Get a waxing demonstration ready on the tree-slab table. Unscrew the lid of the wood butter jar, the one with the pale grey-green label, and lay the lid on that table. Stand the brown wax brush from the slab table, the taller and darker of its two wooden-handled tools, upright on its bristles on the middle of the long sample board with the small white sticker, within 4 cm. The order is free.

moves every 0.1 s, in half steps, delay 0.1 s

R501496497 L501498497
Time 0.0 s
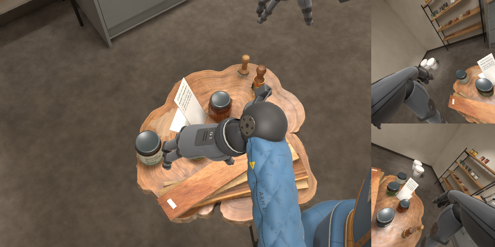C561 R554686420500600500402500521096t517487622i529606624m506607625r482607621e629686451 L499681326500600500598500480096t517513622i529394623m506393625r482393621e539663249

R501502497e490508501 L501502497e493514504
R499514498e478526503 L499516498e478540509
R497528499e468546506 L497530499e467562515
R497540499499500498500e468556506 L497542499499500498500e464572513
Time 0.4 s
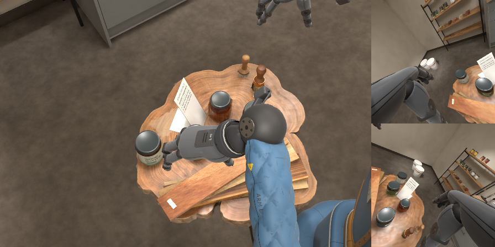C561 R554690421500600500402500521096t517487622i529606624m506607625r482607621e625691451 L499685326500600500598500480096t517513622i529394623m506393625r482393621e535670250

R499548498e471562507 L497550499e464578513
R499548498e473562507 L499550498e464578513
R501544497e473560507 L501544497e468572512
R503538497e470556505 L503538497e473564513
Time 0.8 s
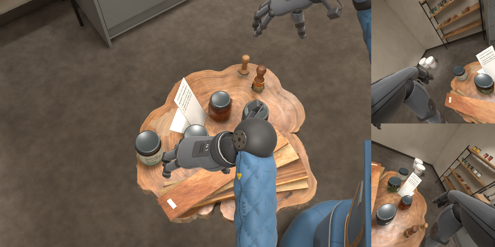C561 R553700421501600499402501521096t517487622i529606623m506607625r482607621e622702453 L498696326501600500598499480096t517513622i529394623m506393625r482393621e529683252

R503538497e472554505 L503540497e473562513
R501540497e472554505 L503542497e473564513
R501538497e472552505 L503540497e475560512
R503530497e476542503 L501530497e480546509
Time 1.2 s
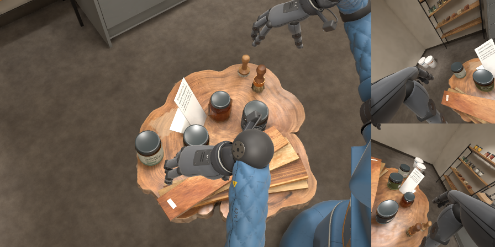C561 R553711421501600499402501521096t517487622i529606623m506607625r482607621e615718454 L498707326501600500598499480096t517513622i529394623m506393625r482393621e521700255

R503530497e480540504 L504528499e482536504
R503536497e485544505 L505536496e483534499
R503536497e489542504 L505536496e484534495
R505526496e489534504 L507526496e486526496
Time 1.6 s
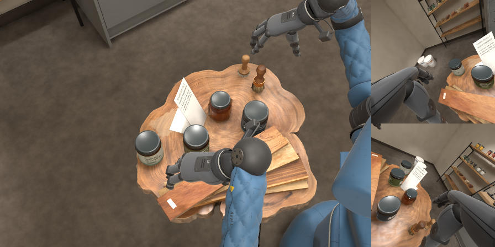C561 R553719421501600499402501521096t517487622i529606623m506607625r482607621e613727455 L498715326501600500598499480096t517513622i529394623m506393625r482393621e518707254

R510512497501500502500e486526502 L508512498501500502500e490520501
L506500498e495510504
L506494498e499502498
hold
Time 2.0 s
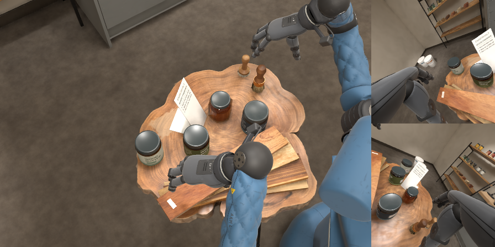C561 R554720420499600499402499521096t517487622i529606623m506607625r482607621e611730456 L499716326500600500598500480096t517513622i529394623m506393625r482393621e517709254

hold
hold
R491494490502502499500t500503501i500497501m500497500r500497500e487494498 L494504500504502499500t500497501i500503501m500503500r500503500
R475488481502506499500t500504501i500496501m500495500r500495500e471480495 L487508504510502497500t500496501i500502501m500501500r500505500e493512485
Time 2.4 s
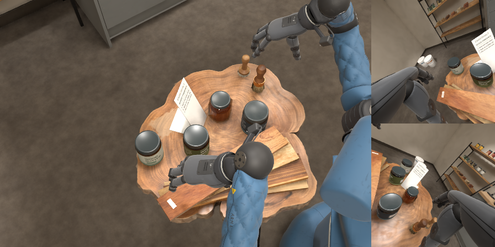C561 R553721420500600500402500521096t517488622i529606624m506607625r482606621e610729456 L499717326500600501598500479096t517512622i529394624m506393625r482394621e517709254

R452478467500512500500t500504501m500495500e450464487 L471514509518504492500t500486504i500508503m500504501e494514475
R432472459500518500500t500504501i500496500m500496500r500496500e434450477 L461518515524506490500t500498501i500502501m500503500e493522471
R422470451501520502500t500505501i500497500m500499500e427444469 L455518518528508489500e490530474
R419470450501520502500t500502500i500498500m500498500e425444461 L452514520530508488500e486536483
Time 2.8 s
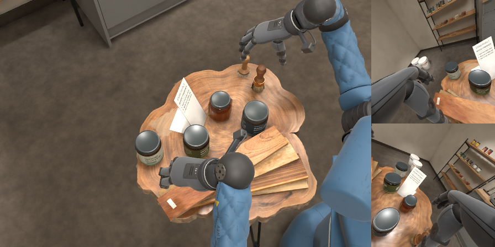C561 R541716413501600500405501531092t517492623i528600625m506601625r483601621e601722453 L492720330506599514597497475090t517505624i528400625m506397625r482398621e516711249

R419472448501520502500e425448455 L448514521530508488500e484544490
R419476448501520502500t500499500e430452451 L448514523530508488500
R417486449501520502500e441450447 L450514522530508488500t500501500
R416492447501520502500e440458443 L450512522530508488500
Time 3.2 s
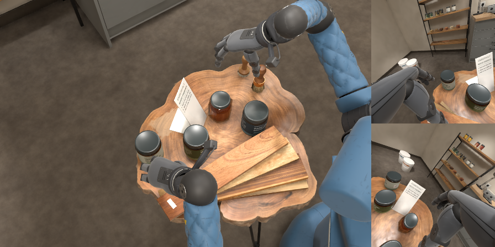C561 R520711401500600500412500547090t517493624i528599625m506600625r483600621e583706440 L480724336519591537594494467094t517509623i529398625m506398625r482398621e513722247

R416496447501520502500e432470438 L450518522530508488500
R414498447500520500500 L454522521530508488500
R414498447501520502500 L458530520528506489500
R417500449501518502500 L463538516528506489500
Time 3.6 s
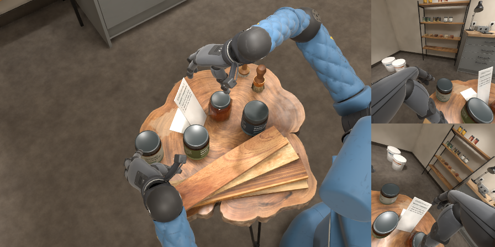C561 R501711389501600500420500561090t517494624i528599625m506600625r483600621e568700424 L469729342530578555591493460094t517509623i529398625m506398625r482398621e510733248

R419510450501518502500 L467544515530508488500
R422524453501520502500 L467546515530508488500
R427540456501520502500 L469548516530508488500
R432552459499520503500e451520432 L469548516530508488500
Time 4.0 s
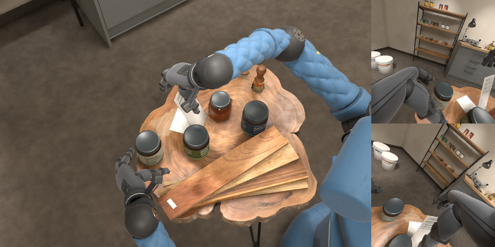C561 R485715380501600500429500571090t517494624i528599625m506600625r483600621e558699411 L462738346539564567588495453094t517509623i529398625m506398625r482398621e510743249

R433560460501520502500 L469548516528508489500
R435560462501520502500 L469546516528506489500
R437558461501518502500 L469546516528506489500
R442552464501518502500 L471542515526508490500
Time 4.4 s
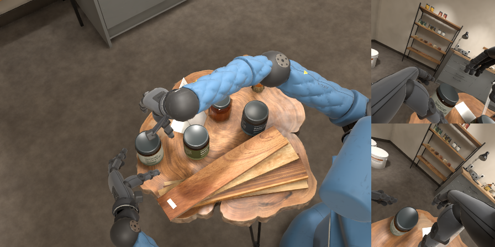C561 R468730370501600500442500582089t517494624i528599625m506600625r483600621e546706390 L454749350549541577585498447094t517509623i529398625m506398625r482398621e511757257

R458540473501514502500 L480530510518506492500
R476524484501508502500 L492518507511502494500
R492508494 L501506504506500498500
hold
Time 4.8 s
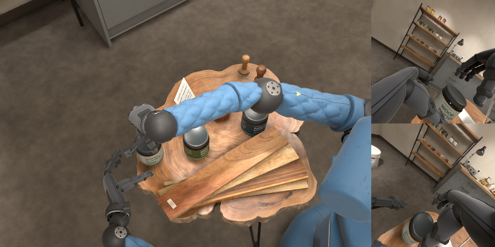C561 R461736366500600501448500586089t517494624i528599625m506600625r483600621e542710378 L451754352553531579583500444094t517509623i529398625m506398625r482398621e512759264

hold
hold
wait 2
L506494498
R506496500 L508492498
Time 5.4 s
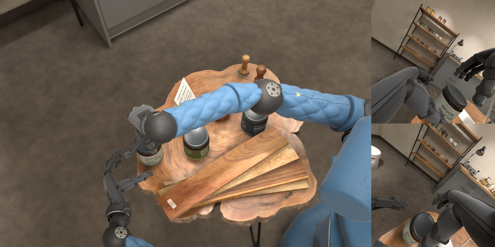C561 R460736366500600501448499586089t517494624i528599625m506600625r483600621e542710378 L451754352553531579583500444094t517509623i529398625m506398625r482398621e512759264

hold
hold
hold
R504504501500504500500 L511500509
R505512503500510500500 L520502523
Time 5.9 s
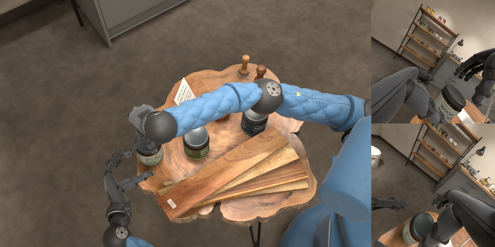C561 R461736366500600501449500586089t517494624i528599625m506600625r483600621e542710378 L451754352553531579583500444094t517509623i529398625m506398625r482398621e512760263

R505524503500516500500 L531506538
R505532503500518500500 L539510551
R506534500500518500500 L539512551
R504530501500514500500 L532508542e505510515
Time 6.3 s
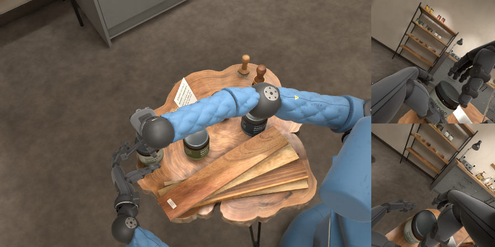C561 R461742366500600500459500591089t517494624i528599625m506600625r483600621e541714376 L458756361553531579583500444094t517509623i529398625m506398625r482398621e514764266

R504520501500510500500 L524504528
R504512501500506500500 L516500516
R506506500
L504498501
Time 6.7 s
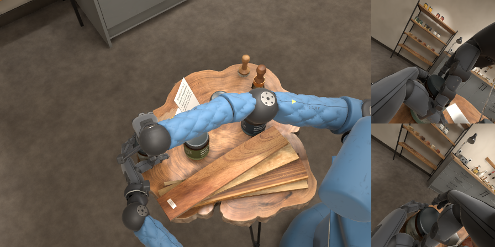C561 R461747366501600500465500594089t517494624i528599625m506600625r483600621e540716375 L461758367553531579583500444094t517509623i529398625m506398625r482398621e514765267

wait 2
Rt500503500i500497500m500497500r500498500 Lt500498501i500502500m500503500r500503500
Rt500505500i499494500m500495500r500495500 Lt500496501i500505500m500505500r500505500
Rm500495500 Lt500496500m500505500
Rt500504500i500495500m500495500r500495500 Lt500495500i500504500m500505500r500505500
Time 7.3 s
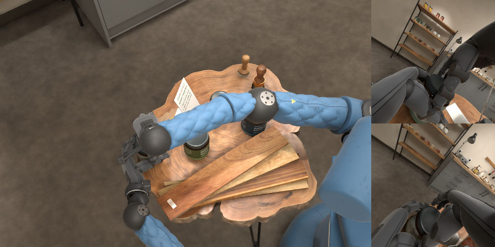C561 R461747366501600500465500594084t517496624i528596625m506598625r483598621e540716376 L462758367553531579583500444090t517507624i528401625m506400625r483400621e514765267

Rt500504500i499495500m500495500r500495500 Li500504500m500505500r500505500
Rt500504500i499495500m500495500r500495500 Lt500496500i500504500m500505500r500505500
Rt500504500i499495500m500495500r500495500 Lt500496500i500504500m500505500r500505500
Rt500504500i500500501m500495500r500495500 Lt500496500i500504500m500505500r500505500
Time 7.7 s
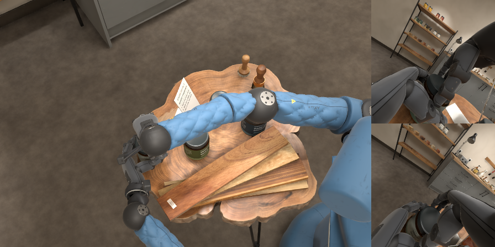C561 R461747366501600500465500594074t517501624i528591625m506592625r483592621e540716376 L462758367553531579583500444079t517502624i528406625m506406625r483406621e514765267

Rt500504500i500501500m500495500r500495500 Lt500496500i500504500m500501500r500505500
Rt500504500m500499500r500495500 Lt500496500i500504500m500499500r500499500
Rt500510500i499493500m500497500r500496500 Lt500501500i500504500
Rt501523499i499486500m500493499 Lt500494500i500502500m500502500r500501500
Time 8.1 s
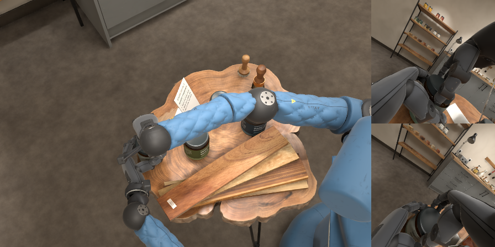C561 R461747366501600500465500594069t517504624i528590625m506589625r484585621e540716376 L462758367553531579583500444072t517498624i527410625m506408625r483409621e514765267

Rt501533496i499480499m500489499 Lt500481500i499509500m500507500r500503500
Ri499482499 Lt501468497i499516499m500510499r500505500
Rt502533495i499480498m500487498r500498500 Lt501466496i499518499m500510499r500505500
R504496501498490501500m500486498 Lt502466496i498520499m500512499r500506500
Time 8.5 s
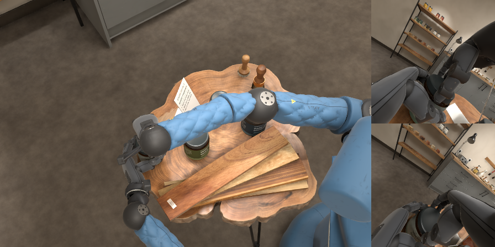C561 R461747366501600501465500594064t517507624i527587625m506589625r484584621e540716376 L462758367553531579583500444069t517496624i527411625m506410625r483409621e514765267

R504496501498478501500r500498500
R507496502500464500500t501532495e506490553
R506496500500450500500
R504494501500436500500t496532495
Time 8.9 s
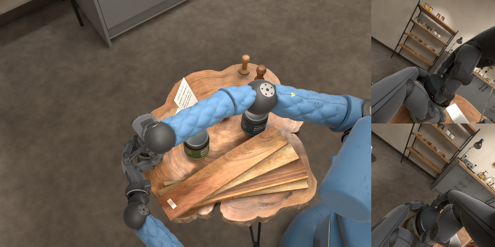C561 R461747366500600501448500585063t521508624i527587625m506587624r484582621e541714387 L461758367552531580584500445068t518495624i527411625m506410625r484410621e514765266

R504494499498424501500
R506494498498418501500t492532495m500488499
R506494498500416500500 Lt500465495r500506500
R504494499500416500500e514522557
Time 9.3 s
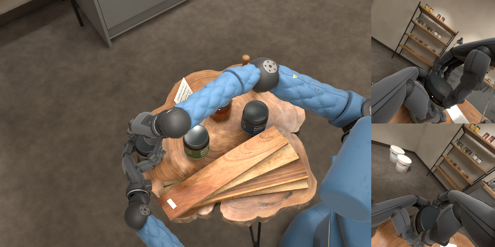C561 R461747366500600500411500545063t518508624i527587625m506589625r484582621e545717404 L462758367552531580584501445068t518496624i527412625m506411625r484410621e514766266

R504494501499418498500
R505494503499420498500t502531495i499481498
R505494503497420499500
R505494503497420499500
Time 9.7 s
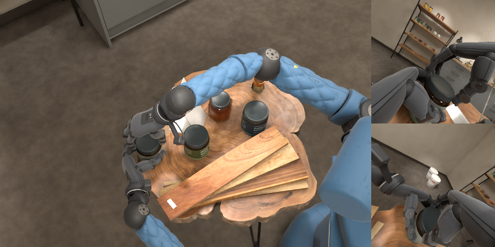C561 R462747366500600501401500485063t515508624i527587625m506589625r484582621e547722413 L462758367553531579583500445068t518495624i527411625m506410625r484410621e514765267

R503494503500420500500
R503494501500420500500
R503492501499424498500
R504492501499436498500t504531495
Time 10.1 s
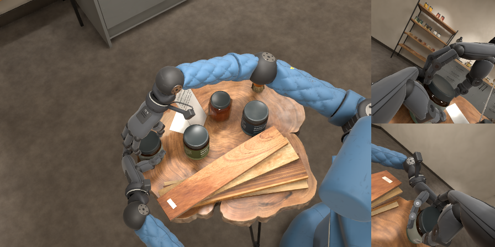C561 R462747366500600500422500437063t515508624i527586625m506589625r484582621e545726411 L462758367553531579583500444068t518495624i527411625m506410625r484410621e514765267

R504494499500452500500
R504496499500474500500
R504494499
R504492501500498500500
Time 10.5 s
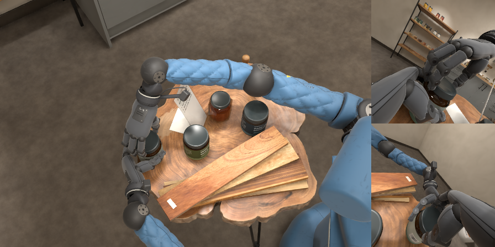C561 R462746367500600500450500414063t516508624i527586625m506589625r484582621e541724400 L462758367553531579583500444068t517495624i527411625m506410625r484410621e514765267

R506492498
R506494498
hold
hold
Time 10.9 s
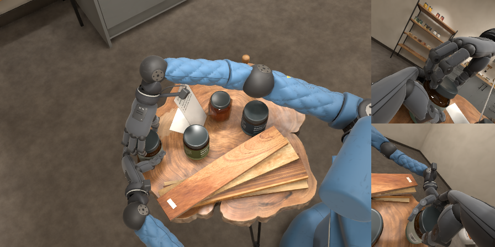C561 R462745367500600500450500413063t516508624i527586625m506589625r484582621e541724400 L462758367553531579583500444068t516495624i527412625m506410625r484410621e514765267

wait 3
R506496498t504531495m500486497 L501496497
hold
hold
R506498498
hold
